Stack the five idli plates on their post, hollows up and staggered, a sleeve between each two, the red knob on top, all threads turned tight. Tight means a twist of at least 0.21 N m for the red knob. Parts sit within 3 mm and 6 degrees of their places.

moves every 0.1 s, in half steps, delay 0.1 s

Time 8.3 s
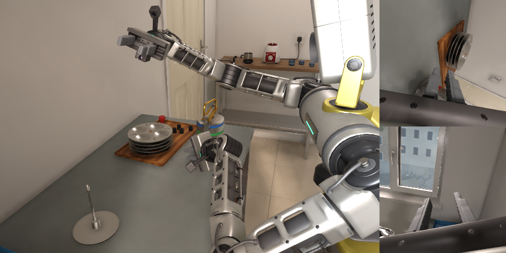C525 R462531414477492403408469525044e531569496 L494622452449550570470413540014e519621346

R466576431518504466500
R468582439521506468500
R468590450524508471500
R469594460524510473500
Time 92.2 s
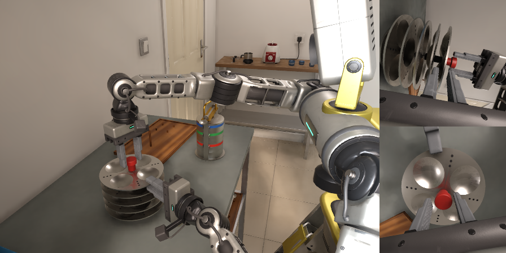C525 R456608418500600500451500413042e522563446 L470614404428500569500400500017e546629305

R500500500500394500500
R500500500500400500500
R500500500500438500500
R500500500500478500500
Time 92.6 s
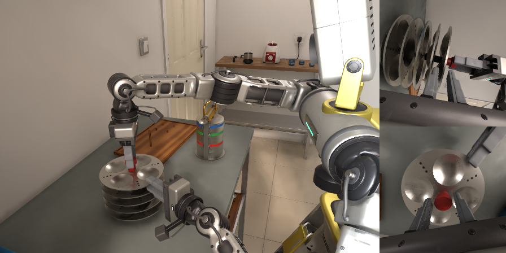C525 R456608418500600500516500401042e522563446 L470614404428500569500400500017e546629305

R500500500
R500500500500502500460
R500500500500502500460
R500500500500500500460
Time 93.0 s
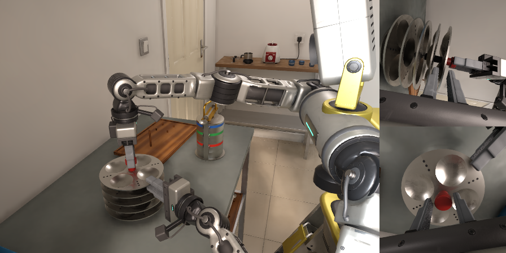C525 R456608418500600500518500402031e522563446 L470614404428500569500400500017e546629305

hold
R501500502500508500500
R501500502500546500500
R499500503500586500500
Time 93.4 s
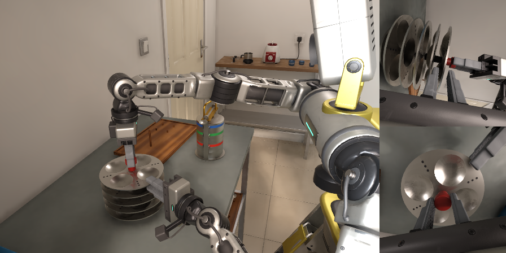C525 R456608418500600500503500400031e522563447 L470614404428500569500400500017e546629305

R499500503500604500500
R500500500500608500500
R501500502499608498500e504492492
R501500502499608498500
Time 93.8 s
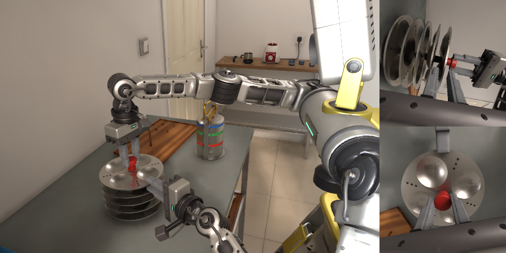C525 R456608418500600500430500429031e523562445 L470614404428500569500400500017e546629305

R501500502500608500500
R500500500500608500500
R500500500500608500500
R502500499500608500500
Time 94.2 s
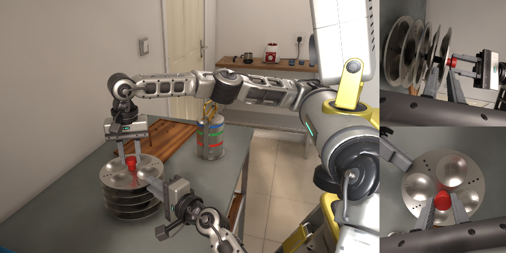C525 R456608419500600500400500503031e523562445 L470614404428500569500400500017e546629305

R502500499500608500500
R501500497500606500500
R501500497499606498500
R501500497500608500500
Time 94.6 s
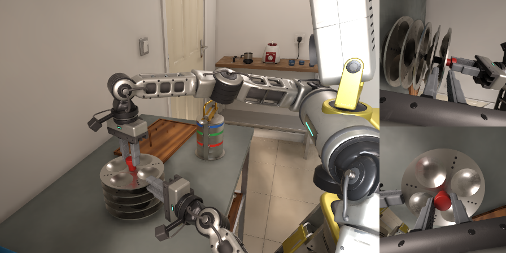C525 R456608419500600500442500582031e523562444 L470614404428500569500400500017e546629305

R501500497500608500500
R500500500500608500500
R500500500500608500500
R500500500500606500500
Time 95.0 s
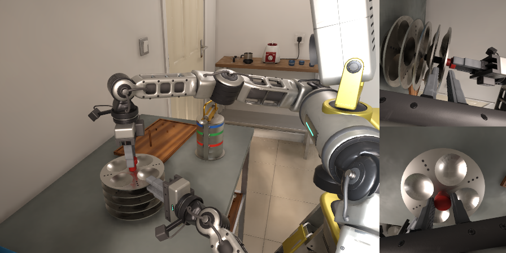C525 R456608419500600500511500599031e523562445 L470614404428500569500400500017e546629305

R500500500500606500500
R499500498500608500500
R499500498500608500500
R500500500500608500500
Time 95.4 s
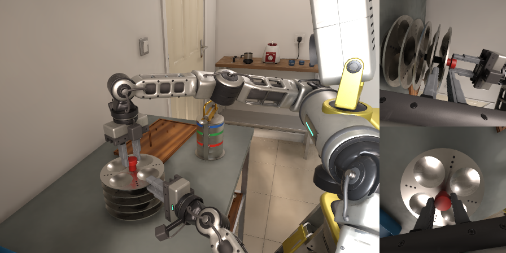C525 R456608418500600500586499551031e523562444 L470614404428500569500400500017e546629305

R501500502500608500500
R500500500500608500500
R500500500500608500500
R498500501500608500500
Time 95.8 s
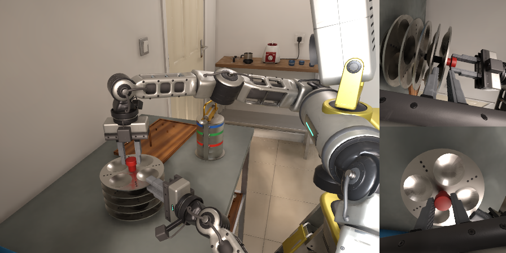C525 R456608418500600500598500482031e523562444 L470614404428500569500400500017e546629305

R498500501500608500500
R501500502500600500500
R501500502500560500500
R501500502500520500500
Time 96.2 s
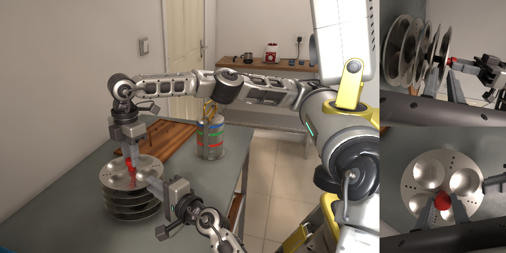C525 R456608418500600500566500425031e523561445 L470614404428500569500400500017e546629305

R500500500500504500500
hold
hold
R500500500500500500511
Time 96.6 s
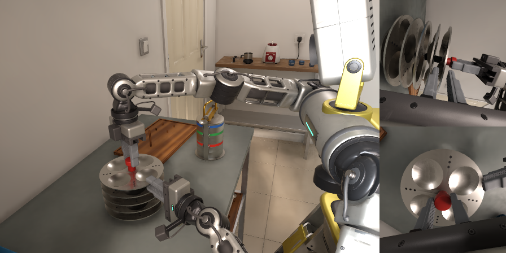C525 R456608418500600500564500423031e523562445 L470614404428500569500400500017e546629305

hold
hold
hold
R500500500500492500500
R500500500500454500500
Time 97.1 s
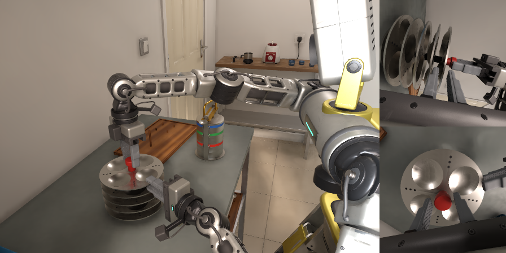C525 R456608419500600500565500424042e523561445 L470614404428500569500400500017e546629305

R500500500500414500500
R500500500500396500500
R500500500500392500500
R500500500500392500500
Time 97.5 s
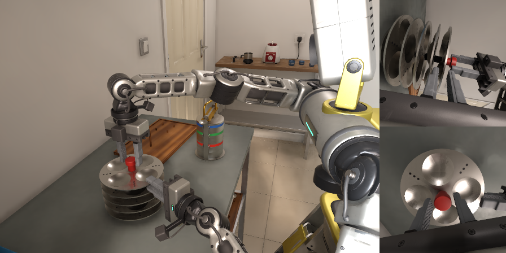C525 R456608419500600500598500478042e523562445 L470614404428500569500400500017e546629305

R500500500500394500500
R499500498501394502500
R499500498501392502500
R500500500500392500500
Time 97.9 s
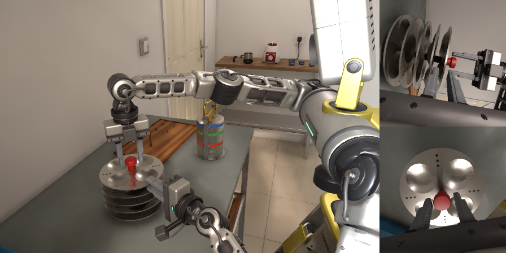C525 R456608418500600500582500557042e523562445 L470614404428500569500400500017e546629305

R500500500500392500500
R500500500500392500500
R501500502500394500500
R500500500500394500500
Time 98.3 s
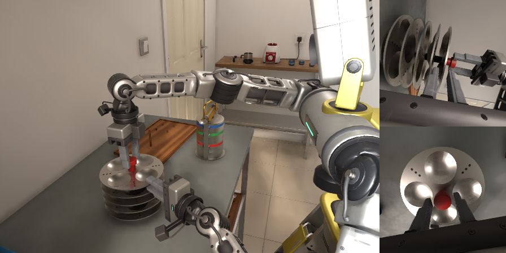C525 R456608418500600500514500599042e523562446 L470614404428500569500400500017e546629305

R498500501500392500500
R500500500500392500500
R500502500500394500500
R500500500500394500500
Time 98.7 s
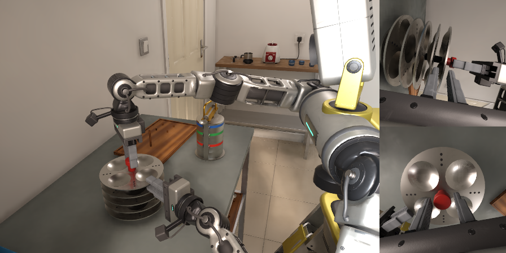C525 R456608418500600500437500578042e522562446 L470614404428500569500400500017e546629305

R499500498500392500500
R500500500500392500500
R500500500500394500500
R500500500500394500500
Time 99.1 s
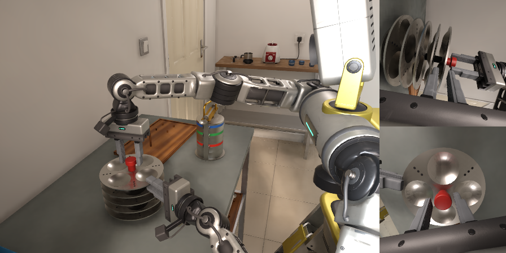C525 R456608418500600500400500507042e522563445 L470614404428500569500400500017e546629305

R502500499500392500500
R500500500500392500500
R498500501500392500500
R500500500500392500500
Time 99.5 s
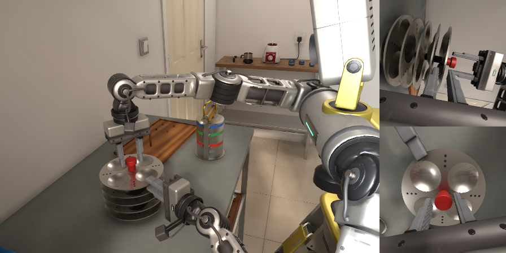C525 R456608418500600500427500432042e522563445 L470614404428500569500400500017e546629305

R502500499500394500500
R500500500500394500500
R500500500500400500500
R500500500500438500500
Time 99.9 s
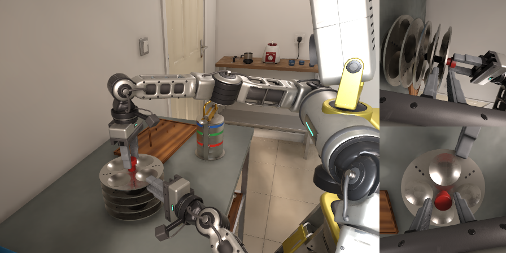C525 R456608418500600500499500400042e522563445 L470614404428500569500400500017e546629305

hold
R500500500500496500500
R500500500500500500460
R500500500500502500460
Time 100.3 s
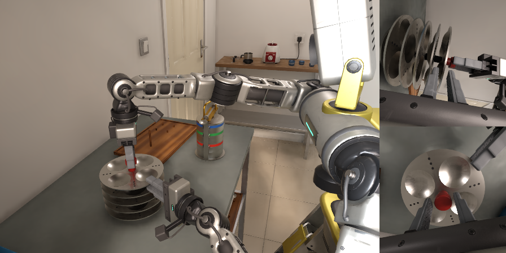C525 R456608418500600500518500402040e522563445 L470614404428500569500400500017e546629305

R500500500500500500469
R500500500500500500500
R500500500500508500500
R500500500500546500500
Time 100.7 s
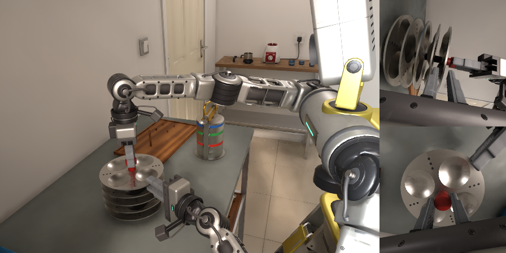C525 R456608418500600500515500401031e522563445 L470614404428500569500400500017e546629305

R500500500500586500500
R500500500500604500500
R501500502500608500500
R501500502500608500500
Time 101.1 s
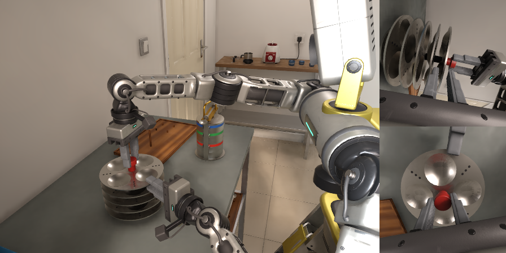C525 R456608418500600500445500416031e522563446 L470614404428500569500400500017e546629305

R501500502500608500500
R500500500500608500500
R500500500500606500500
R500500500500606500500
